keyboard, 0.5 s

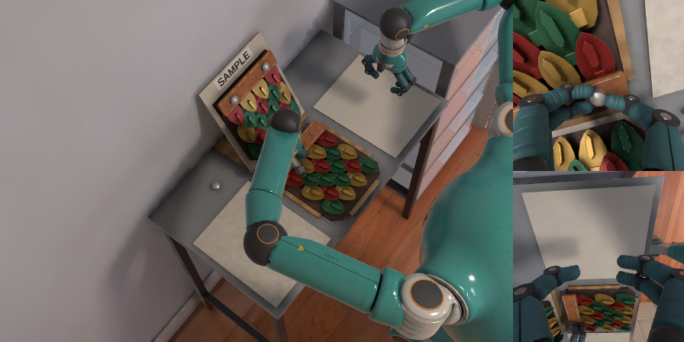R 205 1425 982, -1 100 1, 78 1 -63, 44, tips 0 -31 129, 12 30 131, -12 30 130. L -65 1516 803, -7 99 8, -89 -3 -46, 13, tips 0 16 129, 12 -13 131, -12 -14 130. Base. Camera 1546, -8 88 46, 100 9 0

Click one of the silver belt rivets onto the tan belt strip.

R> x1 L> r6 s1 x13 thumb 0 -1 -1 middle 0 -1 2
